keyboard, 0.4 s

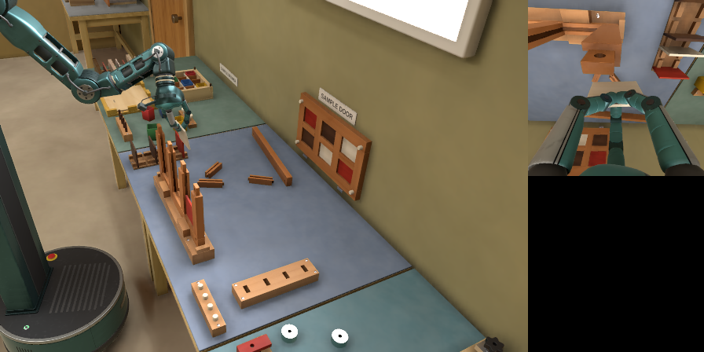R -260 712 1301, 19 98 10, 1 -11 99, 1, tips 0 -6 151, 6 3 150, -12 7 152. Base. Camera 939, 2 57 82, 100 -4 0

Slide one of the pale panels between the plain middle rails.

> d20 r51 s79 k1 e2 l1 z29
